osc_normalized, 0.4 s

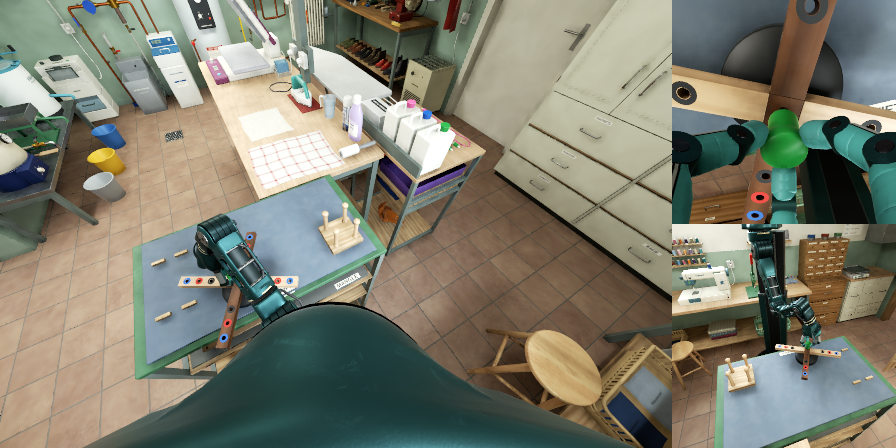R 390 306 135, -10 -4 -99, -33 -94 7, 26, tips 0 -21 152, 18 11 151, -19 11 152. Base. Camera 101 -4 793, 57 -3 -82, -5 -100 0

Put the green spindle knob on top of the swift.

[-0.005, 0.002, -0.070, 0.000, 0.000, 0.000, 0.85, -0.006, 0.052, -0.037, -0.063, -0.038, -0.057, 0.069, -0.038, -0.052, 0.000, 0.000, 0.000]
